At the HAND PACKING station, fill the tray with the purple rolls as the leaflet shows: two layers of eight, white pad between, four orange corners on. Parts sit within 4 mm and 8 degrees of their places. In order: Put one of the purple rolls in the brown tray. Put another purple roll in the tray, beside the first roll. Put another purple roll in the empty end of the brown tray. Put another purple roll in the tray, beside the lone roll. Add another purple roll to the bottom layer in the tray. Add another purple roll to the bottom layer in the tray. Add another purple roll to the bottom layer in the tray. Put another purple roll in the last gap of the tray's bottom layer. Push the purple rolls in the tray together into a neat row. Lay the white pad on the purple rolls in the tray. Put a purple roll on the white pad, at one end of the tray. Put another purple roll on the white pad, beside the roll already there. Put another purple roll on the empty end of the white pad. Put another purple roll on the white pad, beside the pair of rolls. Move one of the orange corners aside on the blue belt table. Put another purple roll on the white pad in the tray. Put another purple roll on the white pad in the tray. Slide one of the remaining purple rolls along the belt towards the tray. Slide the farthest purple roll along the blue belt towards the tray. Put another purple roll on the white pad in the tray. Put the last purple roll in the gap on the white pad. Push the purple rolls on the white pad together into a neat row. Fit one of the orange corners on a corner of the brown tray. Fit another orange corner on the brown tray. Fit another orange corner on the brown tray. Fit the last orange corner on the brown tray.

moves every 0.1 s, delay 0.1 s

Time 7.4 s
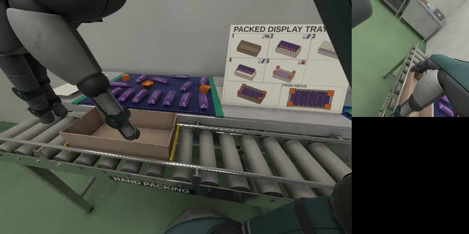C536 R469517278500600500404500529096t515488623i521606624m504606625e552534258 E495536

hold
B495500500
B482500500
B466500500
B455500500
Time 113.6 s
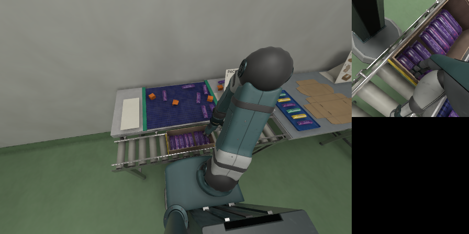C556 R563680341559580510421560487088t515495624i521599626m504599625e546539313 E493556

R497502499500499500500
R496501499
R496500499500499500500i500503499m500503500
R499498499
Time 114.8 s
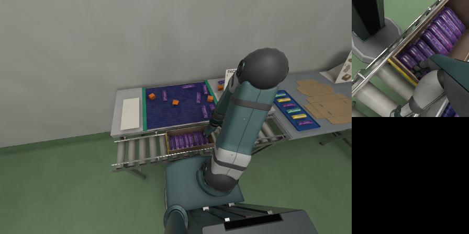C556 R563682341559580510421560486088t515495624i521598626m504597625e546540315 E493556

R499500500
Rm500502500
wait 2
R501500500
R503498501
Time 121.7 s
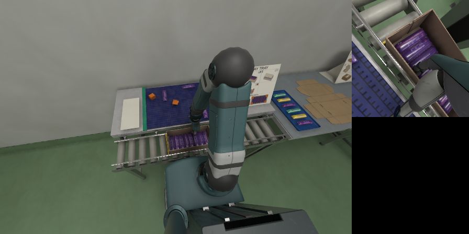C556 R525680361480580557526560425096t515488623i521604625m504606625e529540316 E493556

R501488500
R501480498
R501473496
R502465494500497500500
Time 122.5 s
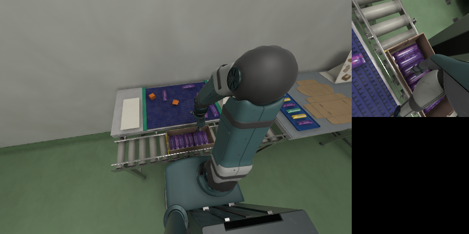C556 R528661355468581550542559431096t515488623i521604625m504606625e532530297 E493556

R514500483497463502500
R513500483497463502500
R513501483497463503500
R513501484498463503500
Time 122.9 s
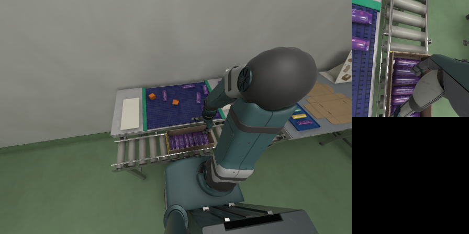C556 R534661347445581521572558462096t515488623i521604625m504606625e536529293 E493556

R512501484498462504500
R511501484498462504500
R511502484498461505500
R510502484498460506500
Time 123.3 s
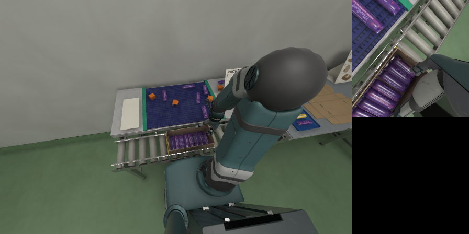C556 R539661338439578485578562504096t515488623i521604625m504606625e539529292 E493556

R509501484498460506500
R509501484498459507500
R509501483499458507500
R509501483500458508500
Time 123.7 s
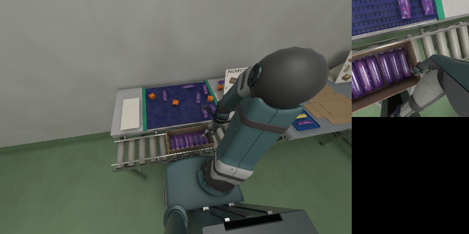C556 R544662329453571448556570545096t515488623i521604625m504606625e542530294 E493556

R508501482499458508500
R507501483499458508500
R506500484500461508500
R505500487500470507500
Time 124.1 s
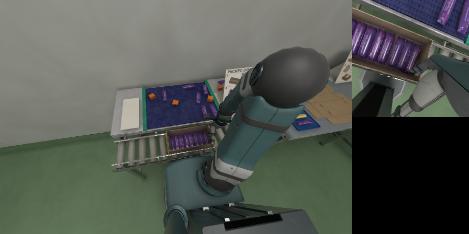C556 R549662321485567427510574567096t515488623i521604625m504606625e543530295 E493556

R504500491500480505500
R502500496500489502500
R500500499
hold
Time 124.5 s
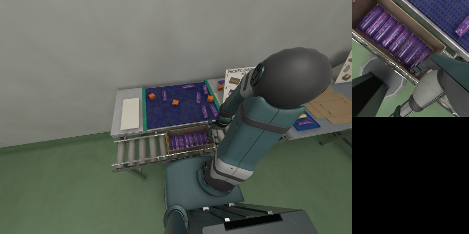C556 R551662317501567426488574566096t515488623i521604625m504606625e543530294 E493556

hold
R500512500
R500525499
R500531498500501500500
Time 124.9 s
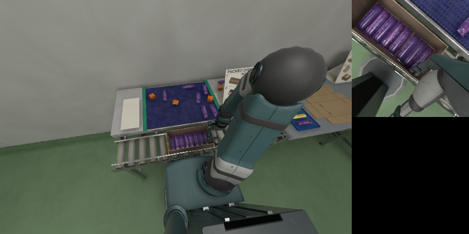C556 R551666317501567426488574566096t515488623i521604625m504606625e544531297 E493556

R501531498500501500500
R501525498
R500517499
R499508502
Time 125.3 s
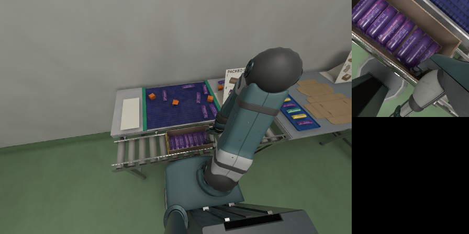C556 R551678316500566425489574566096t515488623i521604625m504606625e548537310 E493556

R499502504501499500500
hold
Rm500502500
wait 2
R500498501t500511502i500488501m500489500
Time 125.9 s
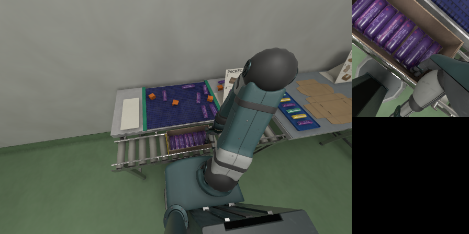C556 R551679317501567426488574566096t515488623i521604625m504605626e549539312 E493556

R500495502
R499491503500499500500t500514501i500488500m500489500
R499487505500498500500t500510500i500491500m500489500
R499480507499498500500t500509500i500490500m500488500
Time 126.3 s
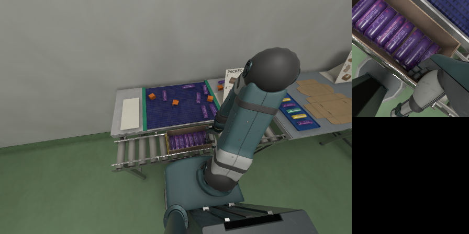C556 R550677318501567426488574566079t515499625i521592626m504595626e548537310 E493556

R498472509499498500500t500509500i500489500m500488500
R494465512500498500500t500509500i500491500m500488500
R487464516500498499500t500508500i500489500m500488500
R470477522500500497500t500508500i500488500m500487500
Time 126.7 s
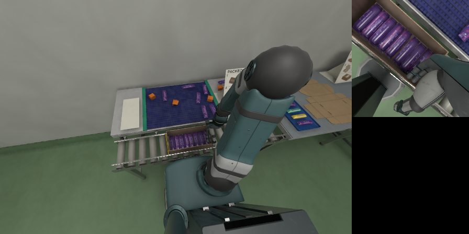C556 R549665322504567426486574566055t515511625i521580626m504581626e543532300 E493556

R454492527501503495500t500509500i500493500m500494500
R447501529502505495500t500510499i500495499m500495499
R447503529503507495500t500501499i500496499
R448503529503510496500t500505499i500493499m500495499
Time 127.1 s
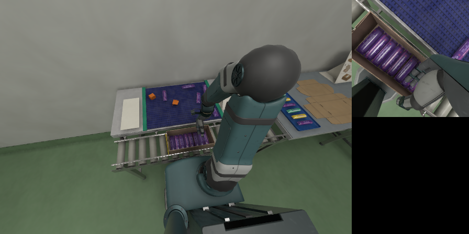C556 R531659333506568427492573568034t515521625i521569626m504570625e534531299 E493556

R449503529503512496500t500501500i501500500m500500501
R449504529504514497500t500508499i500498500m500499500
R449504530504516497500t500503500i500503500m500501500
R448503530504517498500t500503500i500498500m500498500
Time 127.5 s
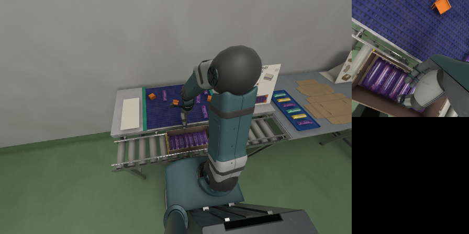C556 R506660346499571430508570571027t515524624i521566625m504567625e524535307 E493556

R448503530505518498500t500499500i500502500m500501500
R447504529505519499500t500499500
R447504529504519499500m500501500
R446504529504520499500
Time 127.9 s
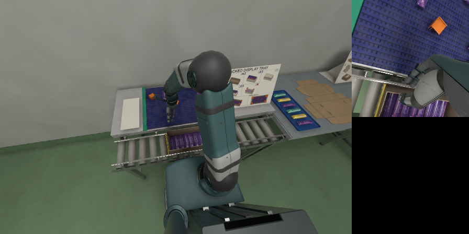C556 R483661359484575436529566570025t515526624i521566625m504567625e514541314 E493556

R447504529504521500500
R447504529504522500500
R446504528504522500500
R446504528504523501500
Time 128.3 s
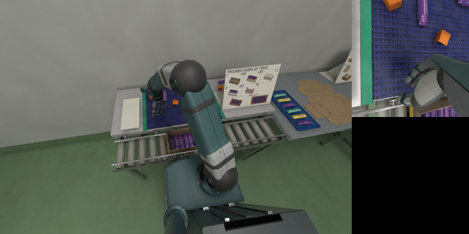C556 R458662372467578448550562561026t515526624i521567625m504567625e502551320 E493556

R446504528504523501500
R448504527503522501500
R453505524503521501500
R467510516502515501500
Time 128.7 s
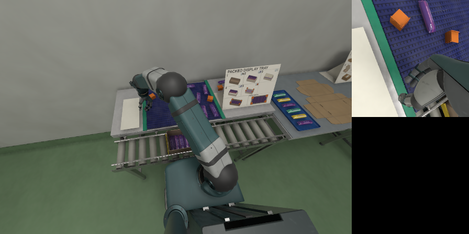C556 R434664385451580465567560543026t515526624i521567625m504567625e491564325 E493556

R482514509502508501500
R494510504
hold
hold
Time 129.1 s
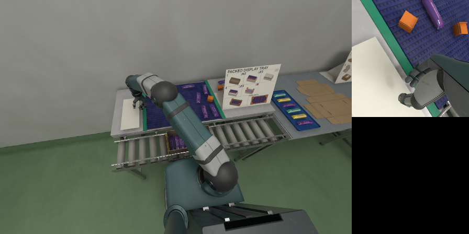C556 R424668390446580474572560534026t515526624i521567625m504567625e486573328 E493556

hold
R501511500
R501522500500500500500
R498524500
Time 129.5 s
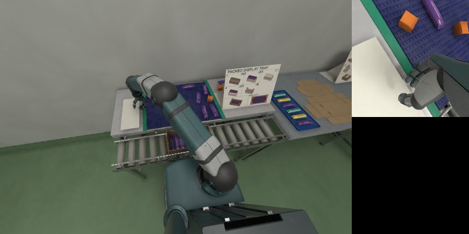C556 R424670390446580474572560534026t515526624i521567625m504567625e485574328 E493556

R495519500500499500500
R490511498500498500500
R487504497500498500500
R490500498
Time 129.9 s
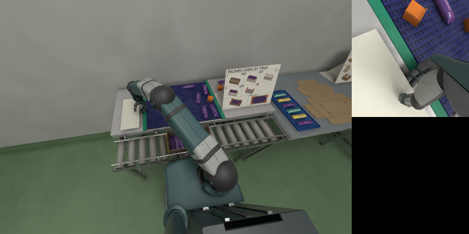C556 R422678390446580473572560535026t515526624i521567625m504567625e483580330 E493556

hold
hold
hold
Rt500504500i500496500m500495500
hold
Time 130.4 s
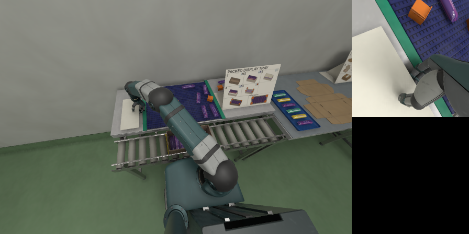C556 R420678389447580473571560536026t515526624i521567625m504567625e482582329 E493556

Rm500495500
Rt500503500i500496500m500495500
Rt500503500i500496500m500495500
Ri500496500m500495500
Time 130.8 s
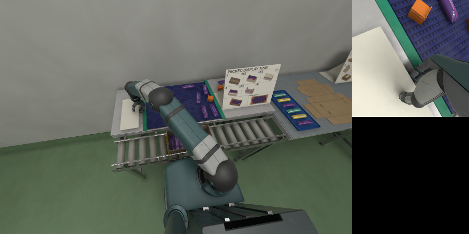C556 R420678389447580473571560536017t515530624i521563625m504561625e482581329 E493556

Rt500503500i500496500m500495500
Rt500498500i500501500m500495500
Rm500495500
Rt500501500i500499500m500500499
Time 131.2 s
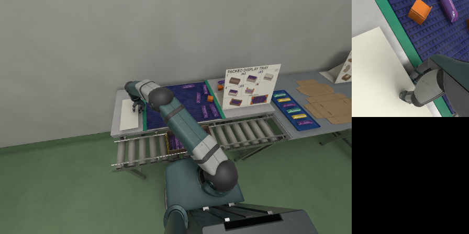C556 R420678389447580473571560536012t515531624i521560625m504555625e482581329 E493556

Rt500507499i500495499m500500499
Rt501512497i500491498m500499498
Rt501514496i500491497m500496498
hold
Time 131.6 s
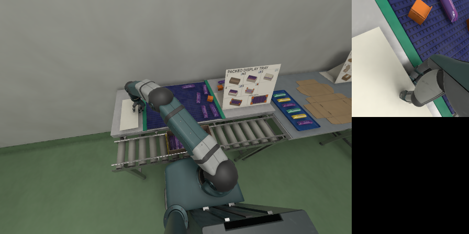C556 R420678389447580473571560536009t515532624i521559625m504554625e482581329 E493556

Ri499493498
Ri499494498
hold
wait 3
R500496500
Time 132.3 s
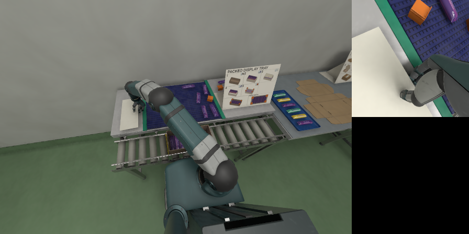C556 R420678390446580473571560536007t515533624i521557624m504553624e482581329 E493556

R500486500
R499477500
R498471499500499500500m500496499
R495465499t500506498i500496499
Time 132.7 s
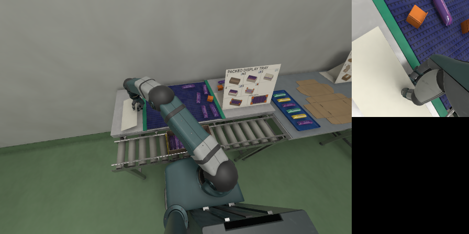C556 R419671389446580473571560536000t516538622i521554624m504552624e483579329 E493556

R491460499500499500500
R494458497500496500500t500506499i500496499m501497499
R501457493500491500500
R518465487500485500500t500507498
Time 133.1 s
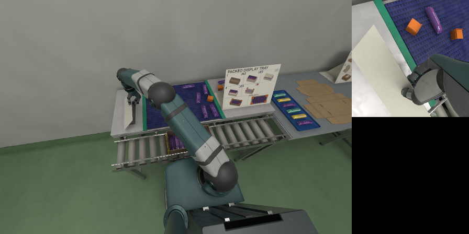C556 R417653388448580470569560540000t516539623i521553624m504550624e484572326 E493556

R538480481500479500500t500508498i500496499m500496499
R551491478500475500500
R555495477500474500500m500496498
R555496476499474499500t499509497i499495499m500495498
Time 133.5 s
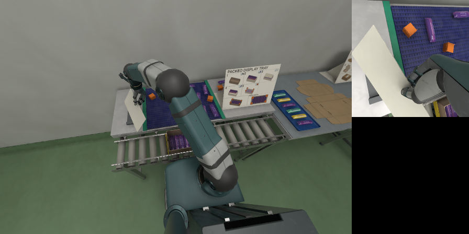C556 R434645379460580456553560560000t516539623i521553624m504550624e493556319 E493556

R554496476499475499500
R555496477500475500500
R555496476500475500500t500510497i500494498
R554495476499475499500
